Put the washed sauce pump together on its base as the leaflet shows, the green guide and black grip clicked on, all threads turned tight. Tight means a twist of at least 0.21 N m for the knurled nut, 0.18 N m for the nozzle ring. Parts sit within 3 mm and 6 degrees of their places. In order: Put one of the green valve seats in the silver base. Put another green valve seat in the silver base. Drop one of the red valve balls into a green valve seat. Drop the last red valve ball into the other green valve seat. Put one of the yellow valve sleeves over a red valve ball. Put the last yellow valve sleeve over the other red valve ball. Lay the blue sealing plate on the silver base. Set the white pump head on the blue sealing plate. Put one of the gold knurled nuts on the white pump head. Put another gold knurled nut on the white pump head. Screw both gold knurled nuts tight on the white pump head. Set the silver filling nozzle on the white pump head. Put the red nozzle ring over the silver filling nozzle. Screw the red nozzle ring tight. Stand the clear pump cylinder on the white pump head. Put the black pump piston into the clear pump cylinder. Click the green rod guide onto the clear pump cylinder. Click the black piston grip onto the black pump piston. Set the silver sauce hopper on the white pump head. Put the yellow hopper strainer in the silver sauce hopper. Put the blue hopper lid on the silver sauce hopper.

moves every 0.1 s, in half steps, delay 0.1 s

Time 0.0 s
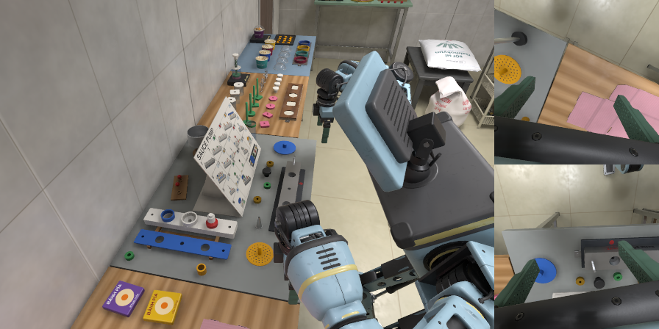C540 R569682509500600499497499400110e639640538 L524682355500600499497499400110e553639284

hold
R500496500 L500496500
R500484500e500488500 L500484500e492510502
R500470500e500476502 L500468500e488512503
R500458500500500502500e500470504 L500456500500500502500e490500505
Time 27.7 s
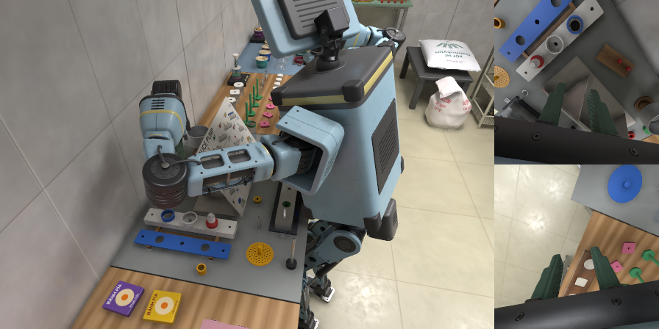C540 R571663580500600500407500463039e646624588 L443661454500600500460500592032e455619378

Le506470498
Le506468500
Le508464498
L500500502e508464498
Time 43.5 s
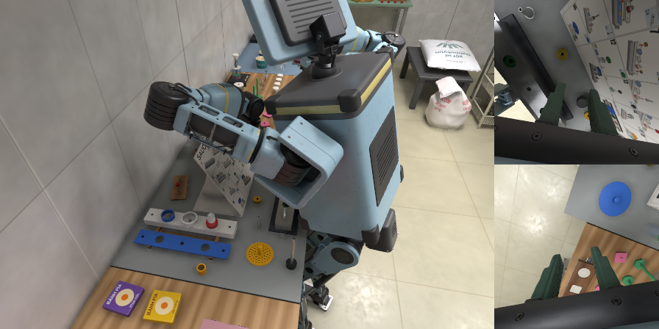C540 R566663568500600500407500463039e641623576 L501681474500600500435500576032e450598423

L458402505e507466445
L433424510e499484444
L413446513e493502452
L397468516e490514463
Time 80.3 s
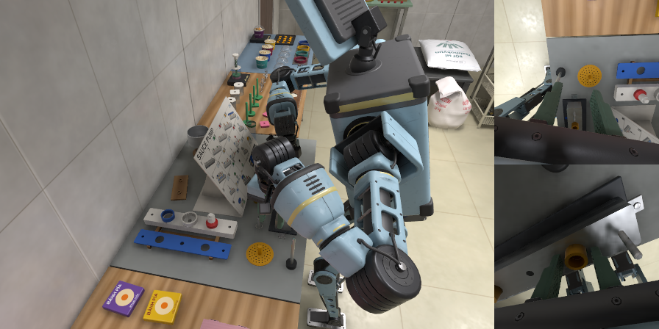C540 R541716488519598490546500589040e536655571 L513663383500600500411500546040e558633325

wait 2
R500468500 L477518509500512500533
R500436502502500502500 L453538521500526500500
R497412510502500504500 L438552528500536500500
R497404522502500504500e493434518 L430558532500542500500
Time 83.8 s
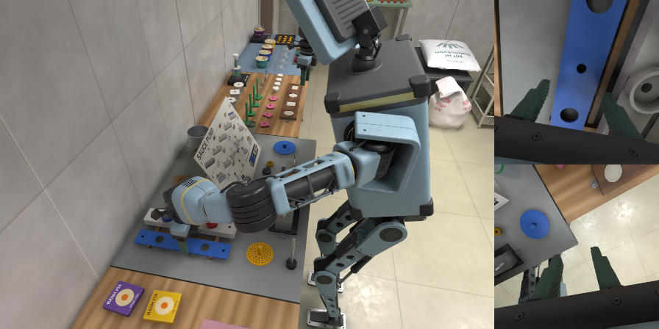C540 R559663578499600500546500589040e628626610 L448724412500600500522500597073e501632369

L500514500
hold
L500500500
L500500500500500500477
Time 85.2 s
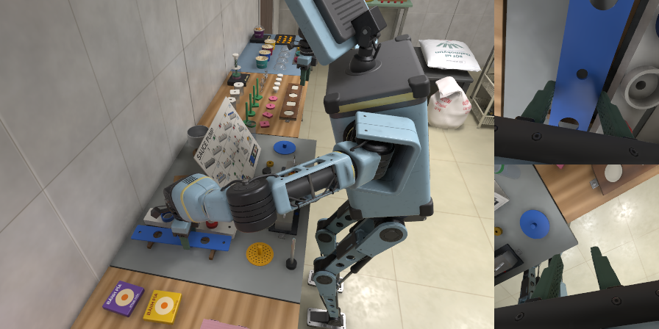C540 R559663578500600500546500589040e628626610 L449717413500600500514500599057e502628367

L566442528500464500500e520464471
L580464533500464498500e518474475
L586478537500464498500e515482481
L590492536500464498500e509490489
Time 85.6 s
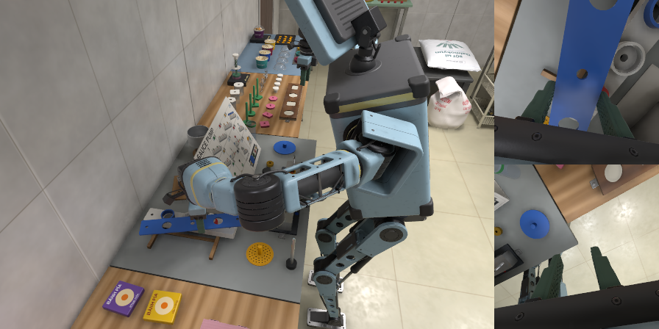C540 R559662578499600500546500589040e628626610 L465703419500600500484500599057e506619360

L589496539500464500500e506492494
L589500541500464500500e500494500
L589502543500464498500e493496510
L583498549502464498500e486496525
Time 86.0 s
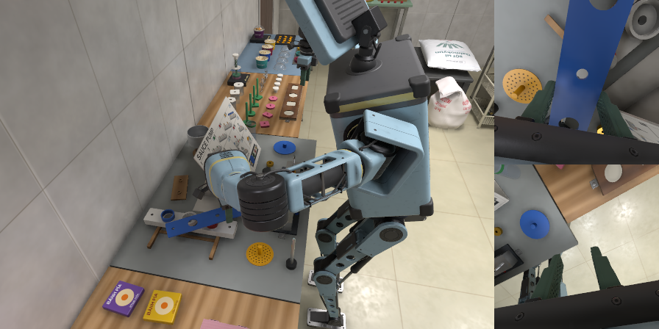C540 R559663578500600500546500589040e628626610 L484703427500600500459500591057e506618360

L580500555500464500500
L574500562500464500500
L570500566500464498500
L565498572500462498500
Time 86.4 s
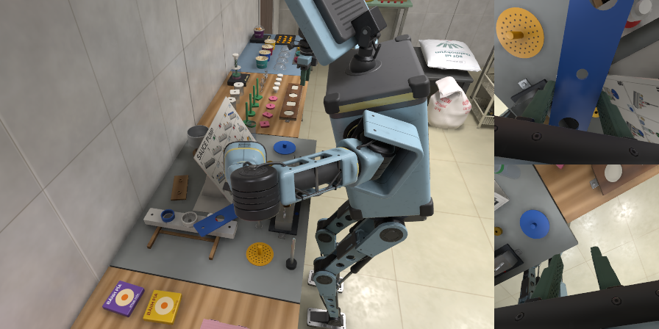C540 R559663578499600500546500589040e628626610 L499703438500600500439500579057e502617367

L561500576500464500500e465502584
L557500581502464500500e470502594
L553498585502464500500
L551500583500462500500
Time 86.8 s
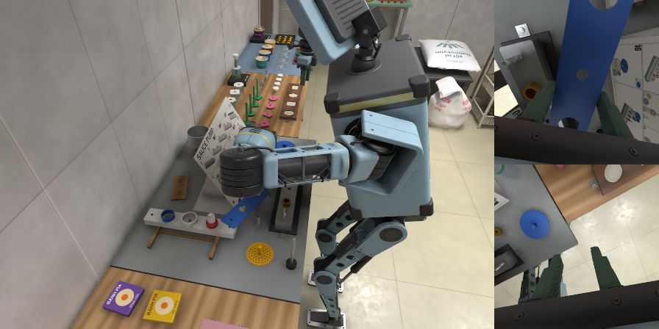C540 R559662578499600500546500589040e628626610 L512703454500600500420500560057e495618385

L549498583500464500500
L549498581500464500500
L547500577500466498500e498510592
L538500562502474498500
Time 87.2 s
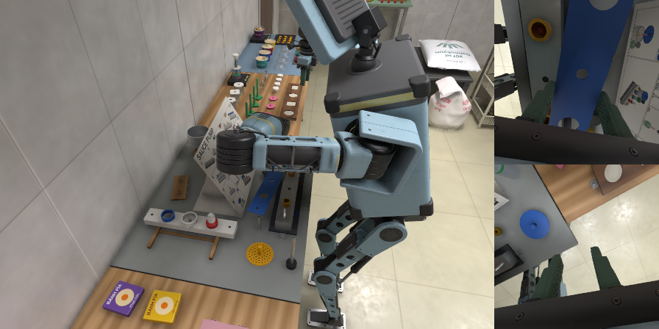C540 R559663578499600500546500589040e628626610 L525703474500600500406500533057e492622411

L525498545502482500500
L513498521500490500500
L504500506500496500500
hold
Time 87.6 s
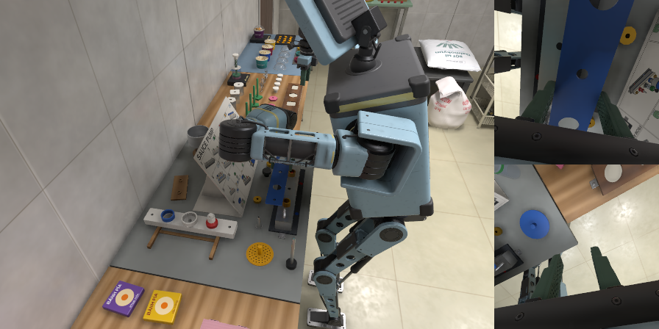C540 R559663578499600500546500589040e628626610 L529703482500600500402500522057e492623418

hold
L511504487
L524508474498502500500
L526508472
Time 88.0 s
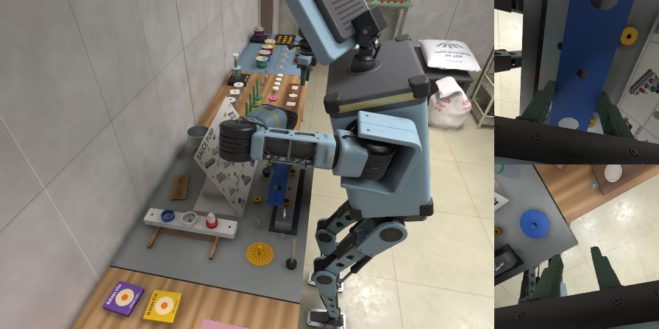C540 R559663578499600500546500589040e628626610 L530703481500600500402500521057e492623418

L521506479
L511504487
hold
hold
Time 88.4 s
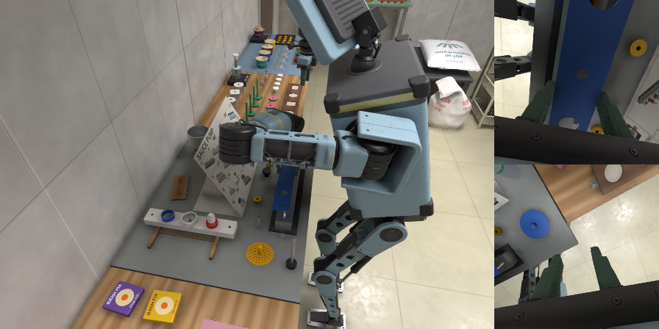C540 R559663578499600500546500589040e628626610 L534705476500600500402500522057e492624417

hold
L512502499
L522508497
L516514497
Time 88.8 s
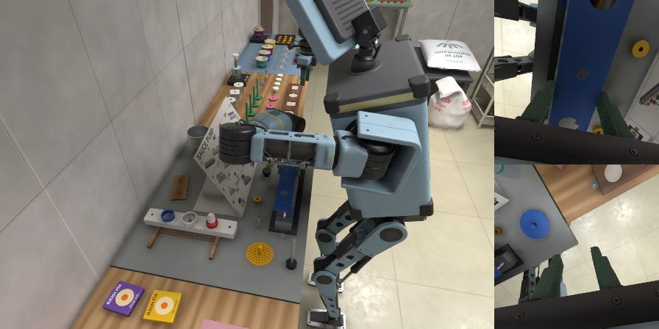C540 R559663578499600500546500589040e628626610 L537706476500600500402500522057e492625418

L504516498
L500510498
L500504500
hold
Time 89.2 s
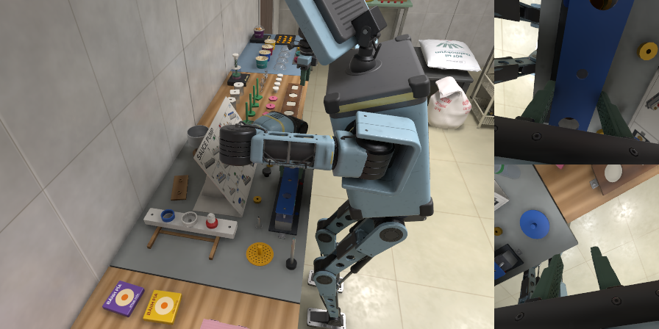C540 R559663578499600500546500589040e628626610 L537708476500600500402500522057e492626419

hold
L500514500
L500528500
L500532500
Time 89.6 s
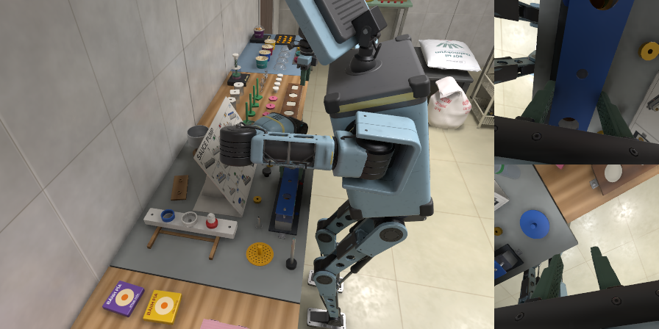C540 R559663578499600500546500589040e628626610 L538711476500600500402500522057e492629419

L500528500e500512506
L500516500
hold
hold
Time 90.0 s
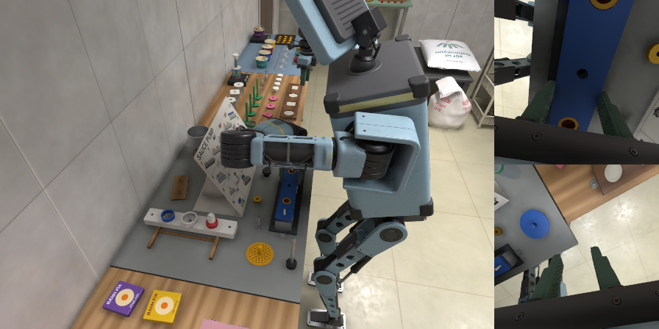C540 R559663578499600500546500589040e628626610 L537715476500600500402500522057e492631420

L500508498
L500516500
L500512500
L500504500
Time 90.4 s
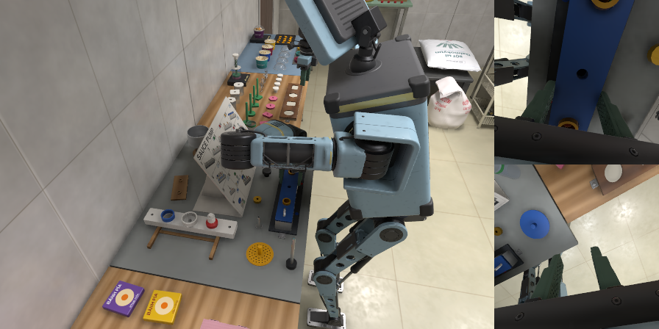C540 R559663578499600500546500589040e628626610 L537717476500600500402500522057e492632420

hold
hold
L500500500500500500511
hold
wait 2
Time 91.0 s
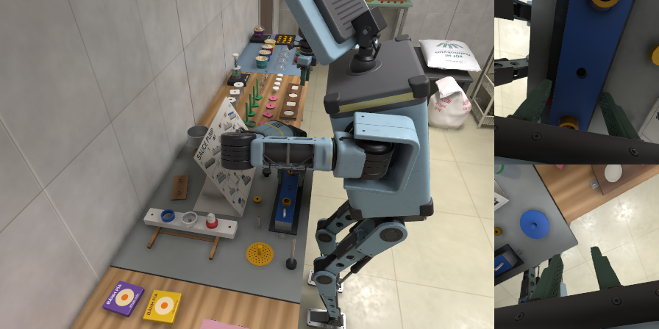C540 R559663578499600500546500589040e628626610 L537717476500600500402500522068e492632420

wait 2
L494474492500494500500
L483452481500484500504
L459454460500472500500
L440468442500466500500
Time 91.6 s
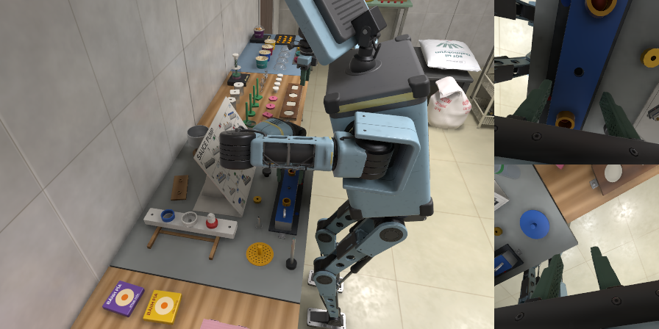C540 R559663578499600500546500589040e628626610 L536712474500600500401500517068e492629416

L428482430500462500500e503474390
L425492427500460500500e511480389
L425498427500460500500e519490393
L427502426500462500500e524492398
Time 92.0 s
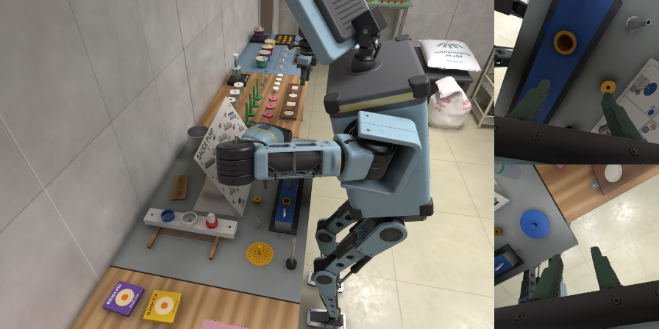C540 R559662578499600500546500589040e628626610 L521707460500600500401500489072e493623394

L425500429500462500500
L425500427498460500500
L427498428498462500500
L427500428500462500500
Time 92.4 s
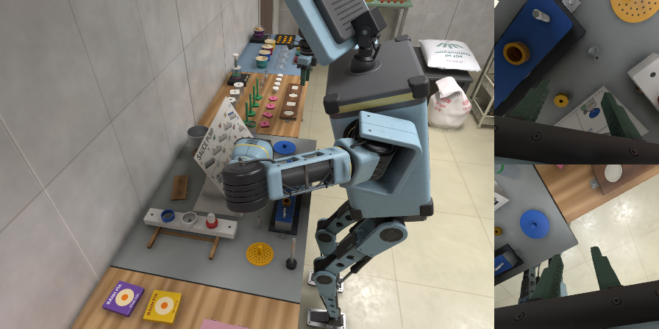C540 R559663578499600500546500589040e628626610 L504707442501600500409501458072e501623369

L425500429500460502500
L424500431498460502500e531496452
L418498441498462500500e520494471
L411494453500462500500e509496487
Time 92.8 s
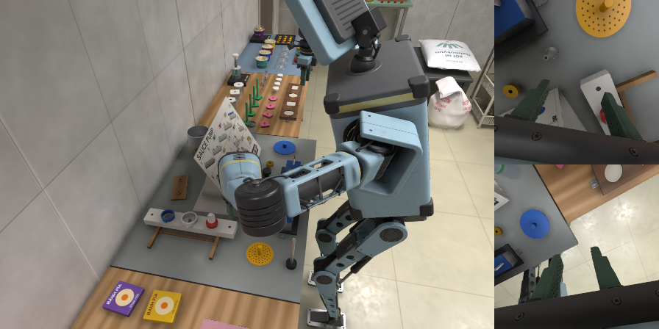C540 R559662578499600500546500589040e628626610 L489707429500600500423500436072e506623359

L404490474500462500500e495498508
L399484494500462500500e482498527
L403484516500460500500e469500548
L408484534500460500500e462496564
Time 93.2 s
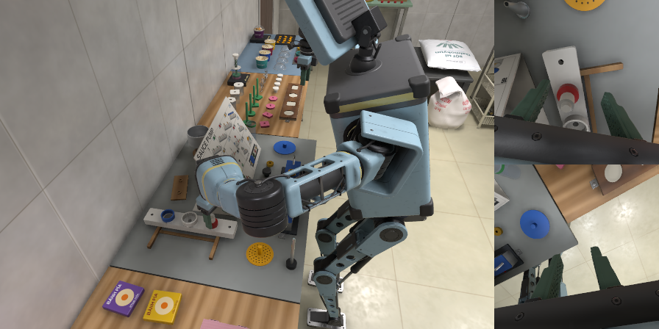C540 R559662578499600500547500589040e628626610 L469705423500600500444500417072e506622360

L415480545500464500500
L423480547500466502500
L442488536500474502500
L459490525500482502500
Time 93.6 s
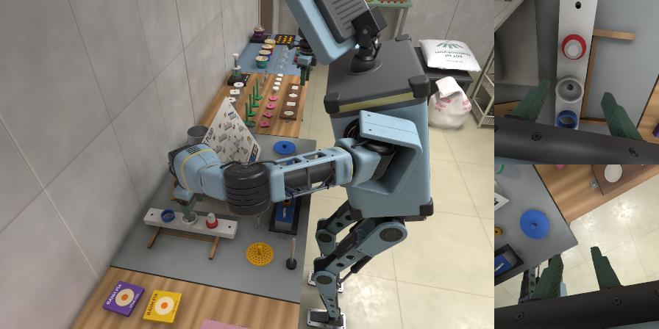C540 R559663578499600500546500589040e628626610 L451701431501600500470501405072e498622375

L481496511500490500500
hold
L500500500
hold
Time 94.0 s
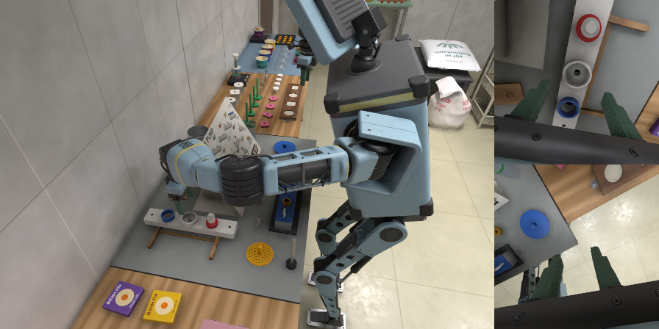C540 R559663578499600500546500589040e628626610 L445700434500600500478500402072e496623380

L500502500
L500522498
L498546498
L498564498
L500570500e495530514
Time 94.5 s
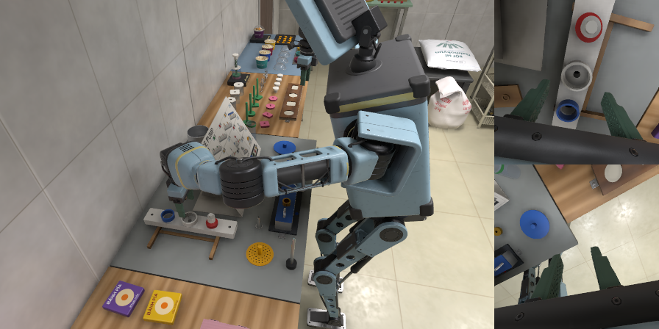C540 R559663578499600500546500589040e628626610 L445705434500600500478500402072e496625381

L500572500
L500568500
L500556500
L500540500
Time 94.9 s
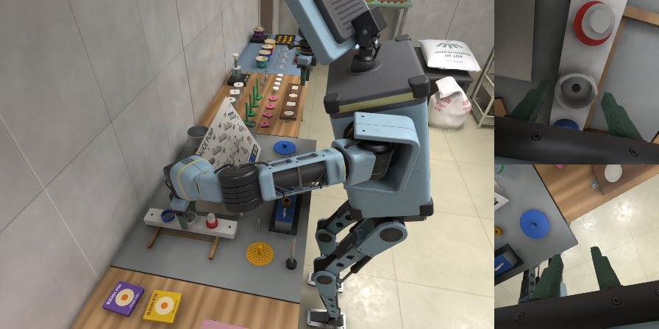C540 R559663578499600500546500589040e628626610 L445720434500600500478500402072e495633384

L500520500
L500508500
hold
L500500500498500500474
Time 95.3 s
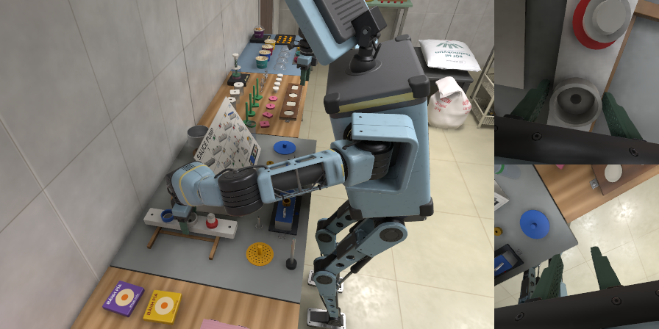C540 R559662578499600500546500589040e628626610 L445726434500600501478501402072e495637385

hold
hold
hold
hold
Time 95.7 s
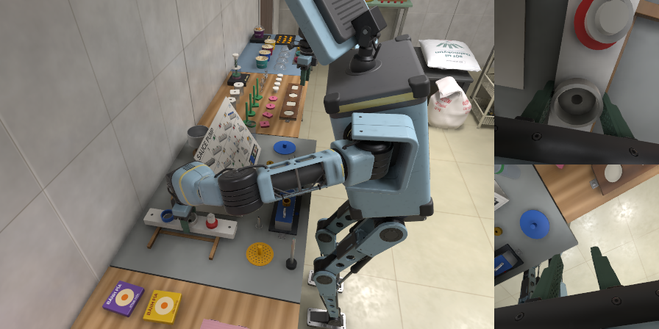C540 R559663578499600500546500589040e628626610 L445725434500600500478500402058e495636386

hold
L500466500500498500500
L500432500500492500500e503456482
L500398500500482502500e505440478
L508388498500472500500e508438473
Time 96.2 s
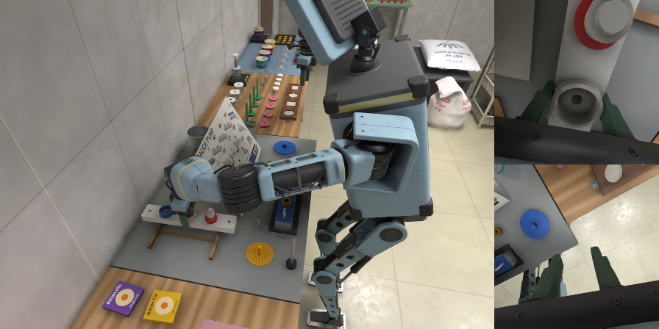C540 R559662578499600500546500589040e628626610 L445717434500600500482500402058e495632384

L517384491502468500500e514438463
L535398480500468498500e521444453
L558418466500468500500e532452436
L577444457500468500500e543466421
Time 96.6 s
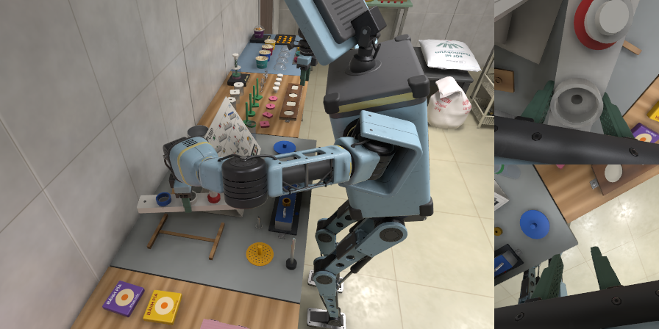C540 R559663578500600500546500589040e628626610 L450694431500600500506500400058e498620376

L594472458500468500500e547480421
L602490472500468498500e542490435
L603496506500468498500e526490464
L597498542500468498500e504488498
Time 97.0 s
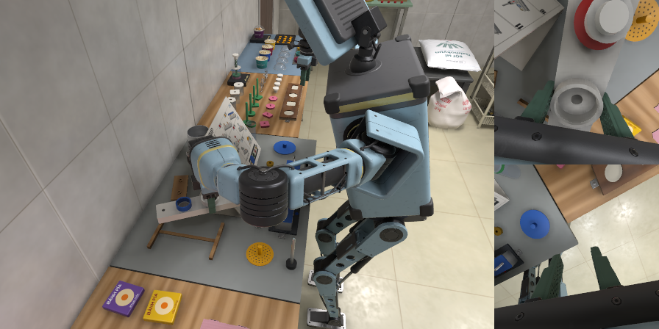C540 R559662578499600500546500589040e628626610 L473689425499600500533500406058e508614359

L585498571500470498500e482486531
L573498586502470498500e469486554
L564498594502468498500e462488570
L560498594500468500500e461488581
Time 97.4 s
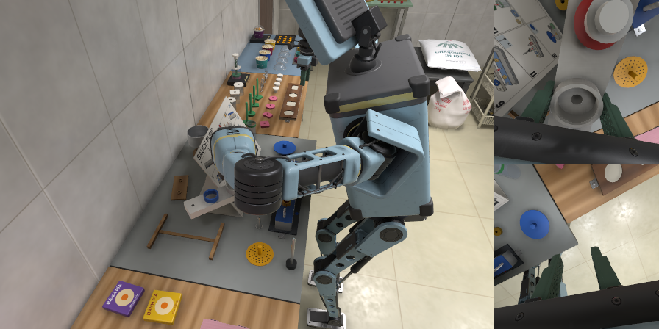C540 R559663578500600500546500589040e628626610 L489689441500600500555500417058e503611369

L560496598500468500500e463486588
L562498596502468498500e470488594
L560500596502468500500
L558510591500470500500
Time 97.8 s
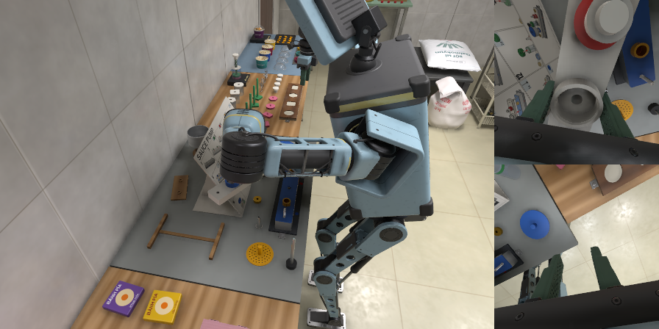C540 R559662578499600500546500589040e628626610 L502690462499600500574500433058e496609389

L549520579502472500500
L538528562502476498500
L520520533502486498500
hold
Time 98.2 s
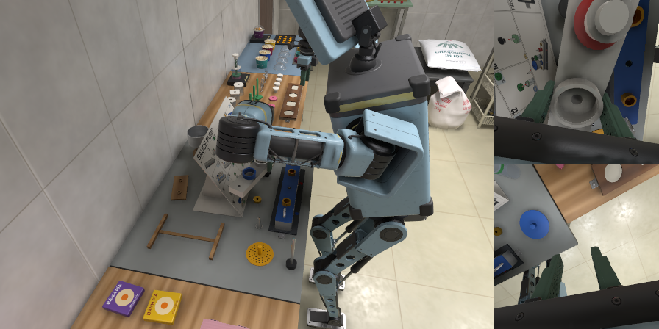C540 R559663578499600500546500589040e628626610 L510695475500600500584500446058e493611403

hold
hold
B500500501
B495496508
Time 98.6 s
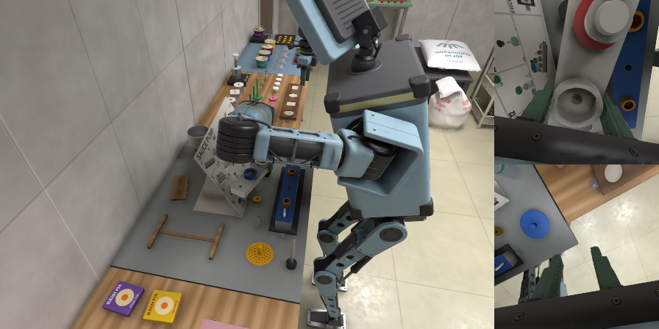C540 R559663578499600500546500589040e628626610 L510695475500600500584500446058e493612405

B487489520
B478480534
L508494503 B470473546
B464469554
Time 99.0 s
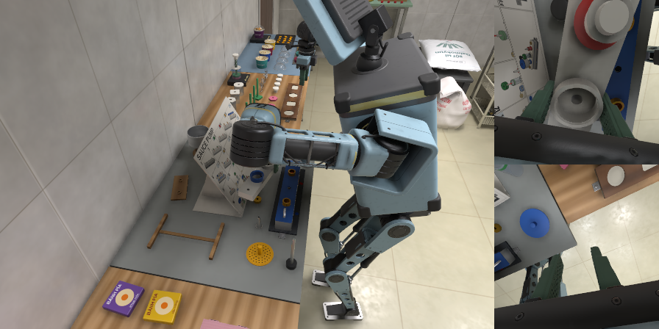C540 R558662579500600500540500592040e625626614 L517695472500600501588500452058e502612402

B462466559
B463466559
B465468555
B469472548
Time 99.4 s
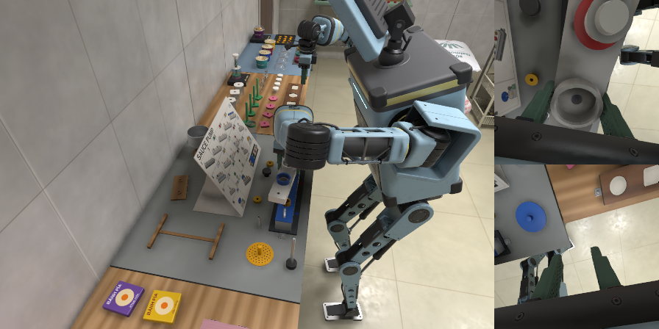C540 R559662582499600500523500597040e618626627 L537695470500600500595500468058e533612397

B476479538
B485487525
hold
hold
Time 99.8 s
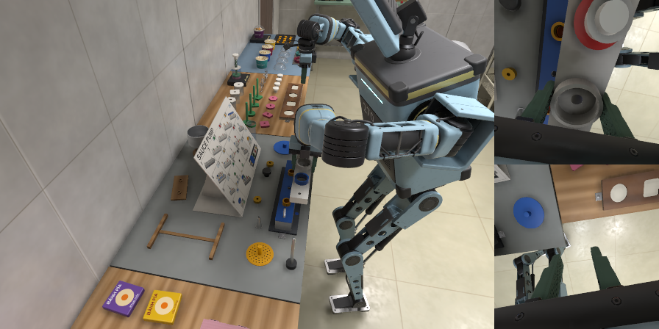C540 R558663584499600500514501599040e612626636 L548695470500600500598500478058e554612397

hold
hold
hold
hold
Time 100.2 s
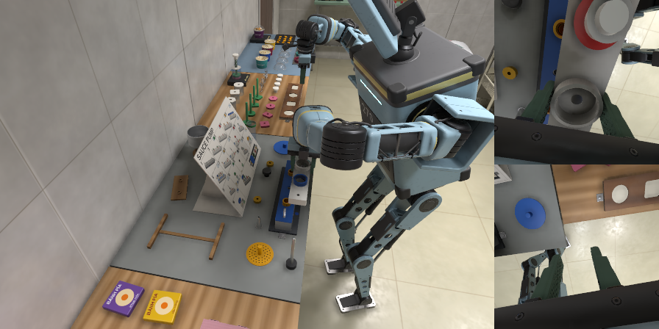C540 R558663583499600500514500599040e611626636 L547695469500600500597500477058e554612397

hold
hold
L500512500
L502526500
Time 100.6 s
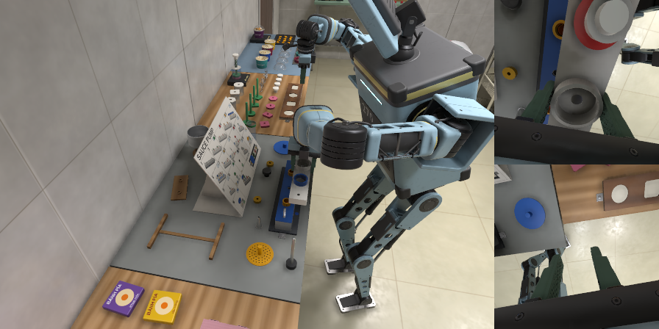C540 R558663583500600500514500599040e612626636 L547695469500600500597500477058e554612397

L502530500500498500500
L500520498
L500508498
L502500500
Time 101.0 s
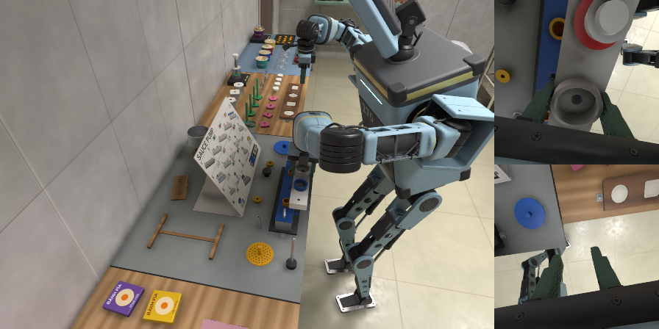C540 R558663583500600500514500599040e612626636 L547701469500600500598500478058e553616398

hold
hold
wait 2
L480500497
L462504494500500498500
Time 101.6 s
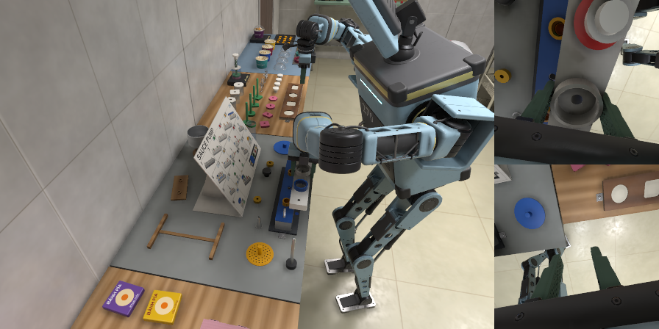C540 R558663583499600500514500599040e612626636 L547701469500600500598500478058e553617398

L459504493
L468502494
L484498497
L496498500
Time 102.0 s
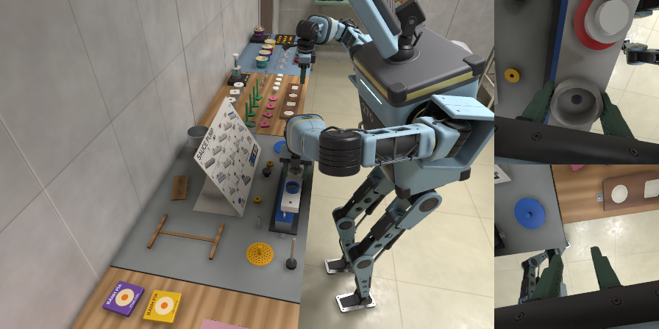C540 R558663583500600500514500599040e612626636 L539703468501600500598499478058e553618397

hold
hold
L500496500
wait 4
L488500503
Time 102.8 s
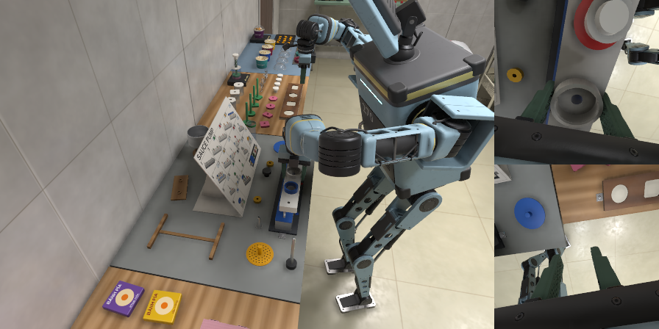C540 R558663583499600500514500599040e612626636 L539703468501600500598499478058e553618397

L480504505e495500514
L484510505
L494512502
L500508500
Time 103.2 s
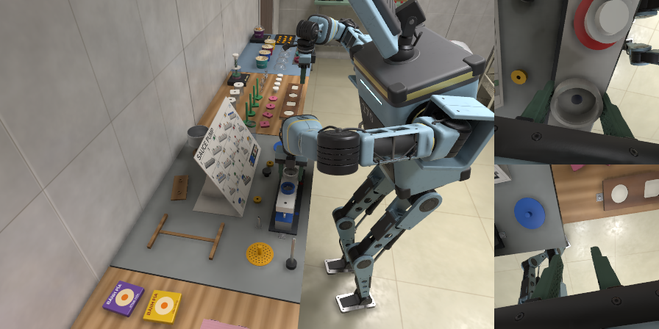C540 R558663583500600500514500599040e612626636 L536704469501600500598499478058e552619399

L500500500498500502500
hold
L502496500500500500500
hold
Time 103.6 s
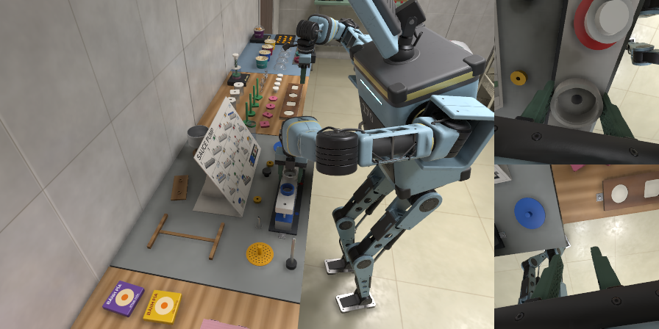C540 R558663583499600500514500599040e612626636 L536706469500600499598500478058e552619400

L500500500
L500512500
L500526500
L500530500
